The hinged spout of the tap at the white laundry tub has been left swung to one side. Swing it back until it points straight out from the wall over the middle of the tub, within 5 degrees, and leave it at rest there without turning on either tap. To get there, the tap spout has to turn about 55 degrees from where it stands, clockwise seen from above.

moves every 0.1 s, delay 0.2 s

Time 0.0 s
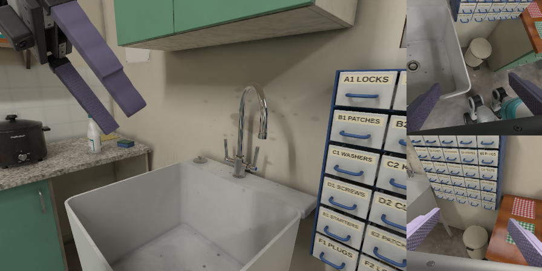C515 R601513211530553579585522453128e593542123 L476516325555584500553465423128e395510291

hold
L504501503501498500500
L511503509503496501497
L520506516506492502500
L528508522508489502493
L533509527510487502500e512484501
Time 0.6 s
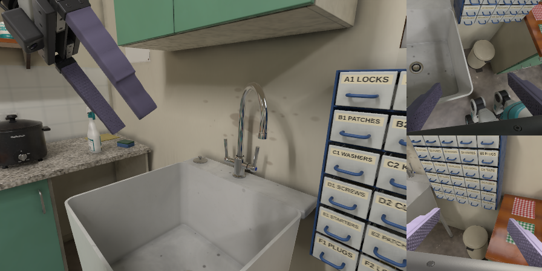C515 R601513211530553579585522453128e593542123 L480517327554584505557469424125e396509291

L537510531511486501490e516484507
L540511534511486501500e520484514
L541510535512486500490e524485520
L541510537512486499500e527486523
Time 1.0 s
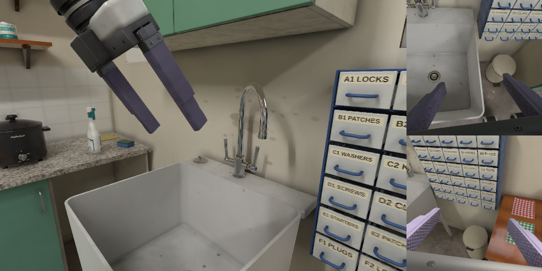C515 R601513211530553579585522453128e593542123 L494521340547584528572481433108e402501291

L540510538511487499492e531486524
L539510539511488499500e535488526
L538509539511488499495e537492527
L536509541510489498500e539496528
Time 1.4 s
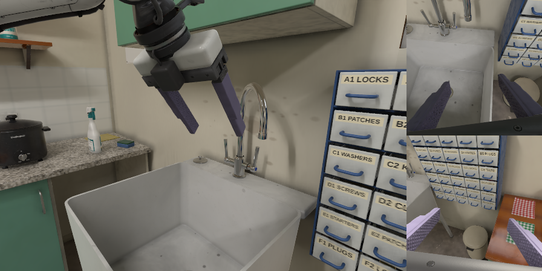C515 R601513211530553579585522453128e593542123 L512526356539578550584492447090e414494300

L535509543509490498500e539501529
L533509545509492498500e539506530
L530508546508492498500e538511530
L528507547508493498500e537516530
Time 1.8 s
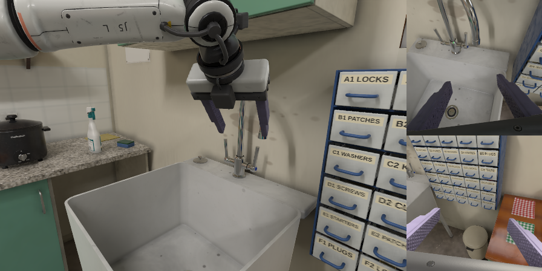C515 R601513211530553579585522453128e593542123 L529530376529569567592498461085e436492315

L526508549507494498500e535521529
L521508547506495499500e531520523
L517506543504497499500e526519518
L513504535503498499500e520516514
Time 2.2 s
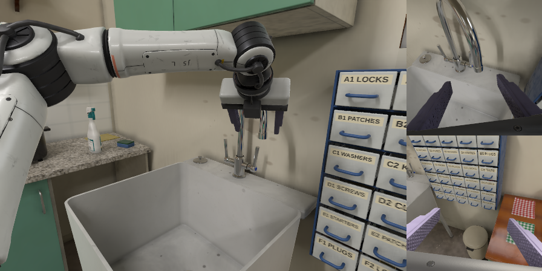C515 R601513211530553579585522453128e593542123 L540534394524563574595500470085e449498325

L509504529
L506503521
L504502514
L502500508
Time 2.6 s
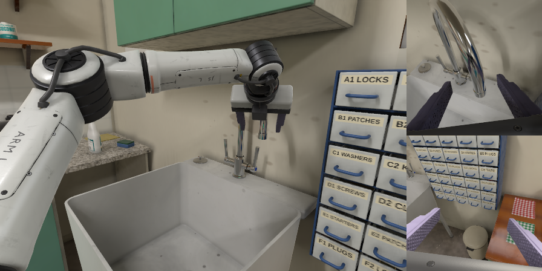C515 R601513211530553579585522453128e593543123 L545536408522561576596500472085e459504331

hold
hold
hold
hold
L504500501500500500470
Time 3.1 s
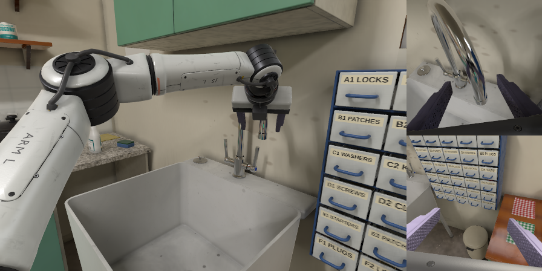C515 R601513211530553579585522453128e593543123 L546536411522560577596500472085e461505331

L508500501500500500460
L507501500500500500460
L503500500500500500460
L500500500500500500460
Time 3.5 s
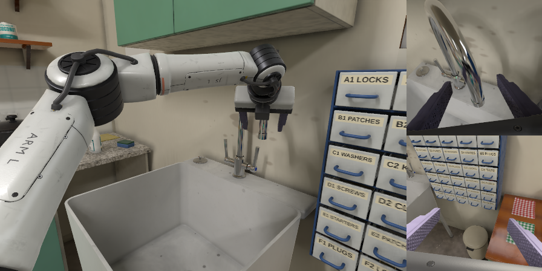C515 R601513211530553579585522453128e593543123 L548536411522560577596500472075e463505331

L500500500500500500473
hold
hold
hold
hold
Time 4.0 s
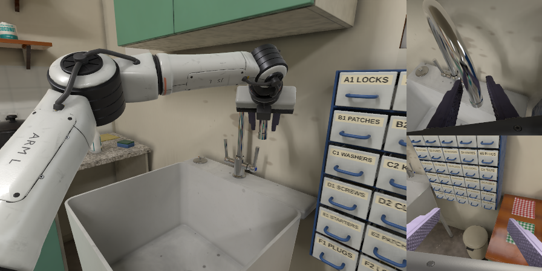C515 R601513211530553579585522453128e593543123 L548536411522560577596500472045e464505331

hold
hold
hold
L499500500500501500500
L495500499500502500500
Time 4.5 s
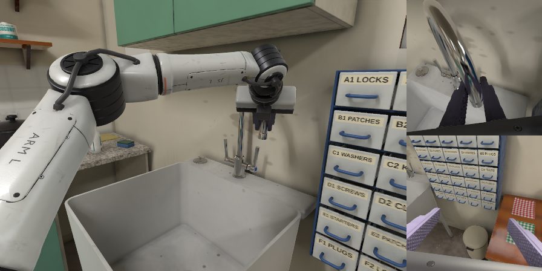C515 R601513211530553579585522453128e593543123 L548536411522560577596500472023e464505331

L491500499500503500500
L484500499500505500500
L478500499500507501500
L473500501500508501500
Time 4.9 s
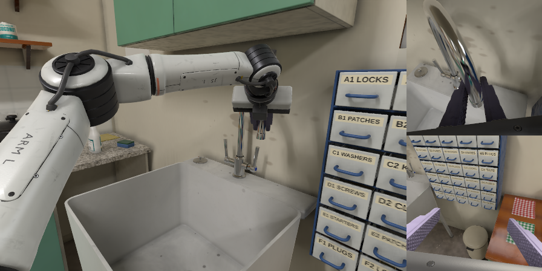C515 R601513211530553579585522453128e593543123 L546536410526560575595499468023e457506332

L471500503501508500500
L469500505501509500500
L469500507500510501500e466521502
L470500510500510501500
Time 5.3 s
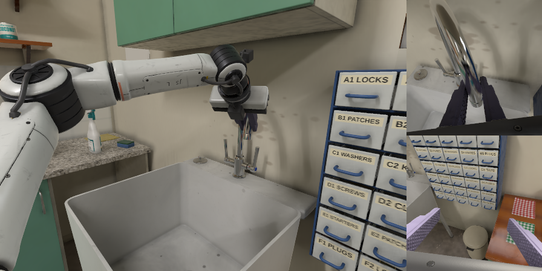C515 R601513211530553579585522453128e593543123 L536536410535560572590499457023e444509333

L471500512500509500500
L472500515501509500500
L473500517501509500500
L477500517500508500500
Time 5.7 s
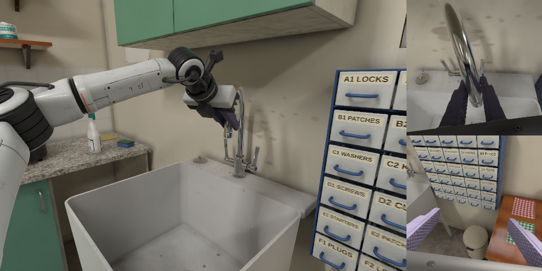C515 R601513211530553579585522453128e593542123 L524536413546560565582499443023e431518333

L481500516500507500500
L485500514500506500505
L488500512500504500500
L492500509500502500500
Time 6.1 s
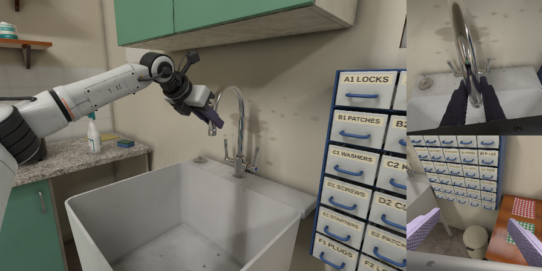C515 R601513211530553579585522453128e593542123 L514536419555560558573500432023e425523333

L495500506500501500500
hold
hold
hold
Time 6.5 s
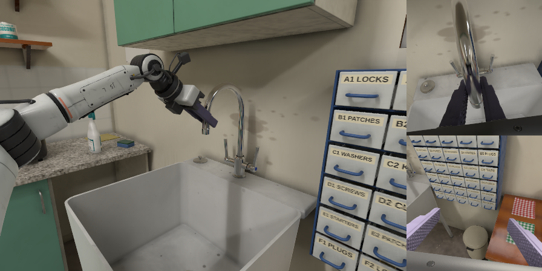C515 R601513211530553579585522453128e593542123 L510536423558560555569500428023e425524333

L500500501500499500522
hold
hold
hold
hold
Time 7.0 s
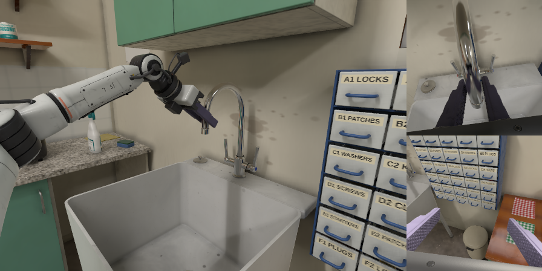C515 R601513211530553579585522453128e593542123 L510536423558560556569500428040e425524333

hold
L497500496500500500540
L490500490500500500540
L481499483500500500540
L475498475499501500540
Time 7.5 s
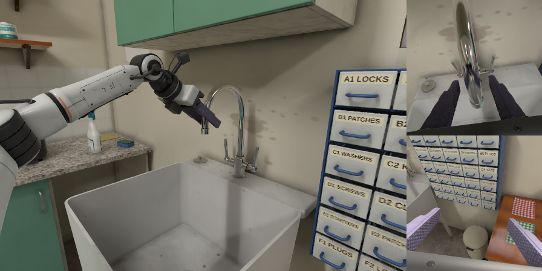C515 R601513211530553579585522453128e593542123 L509536422558560556570500428077e423526332

L469497469499501500522
L464495466
L465493466
L469492470
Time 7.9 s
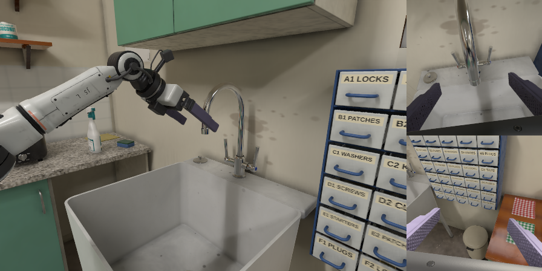C515 R601513211530553579585522453128e593542123 L497535411558560555569500428128e411537328

L476494476
L483495483
L490497490
hold
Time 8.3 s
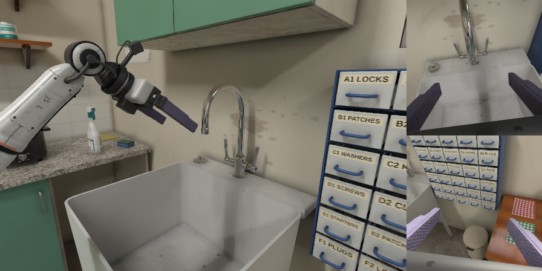C515 R601513211530553579585522453128e593542123 L485532400558559556569500428128e407545326

hold
hold
hold
hold
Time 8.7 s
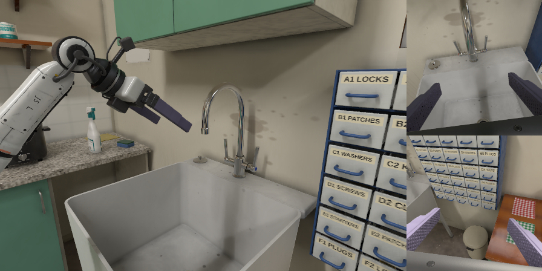C515 R601513211530553579585522453128e593542123 L483531397558560555569500428128e407547326

hold
hold
hold
hold
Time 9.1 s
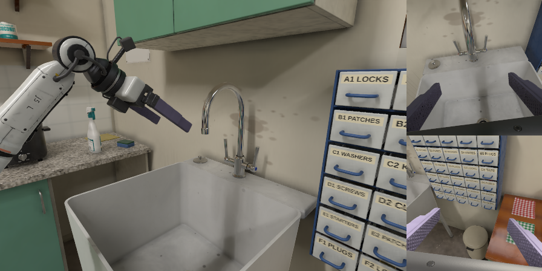C515 R601513211530553579585522453128e593542123 L483531397558560555569500428128e407546326

hold
hold
hold
hold
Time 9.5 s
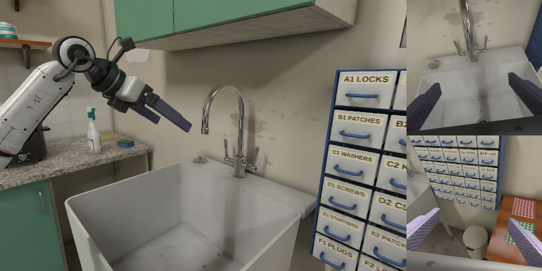C515 R601513211530553579585522453128e593542123 L483531397558560555569500428128e407546326

done
